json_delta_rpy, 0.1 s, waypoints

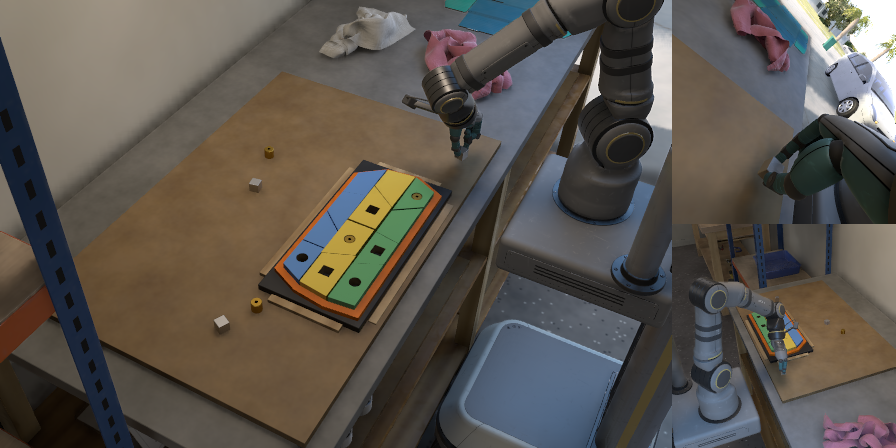R 312 42 894, 0 0 -100, -24 -97 0, 7, tips 13 25 104, 13 51 106, 6 37 58. Base. Camera -33 1183 1798, 34 -64 -69, -87 -48 1

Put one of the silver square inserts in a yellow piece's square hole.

{"arm": {"position": {"x": 3.3, "y": 9.0, "z": 30.1}, "rotation": {"roll": -0.1, "pitch": 0.1, "yaw": 0.1}, "grip": 0.00, "thumb": {"thumb_x": 0.8, "thumb_y": 9.9, "thumb_z": -3.1}, "index": {"index_x": 1.5, "index_y": -10.9, "index_z": -3.3}, "middle": {"middle_x": 0.0, "middle_y": -0.1, "middle_z": -1.1}}, "base": {"forward": 0.0, "left": 0.1, "turn_left": 0.0}}
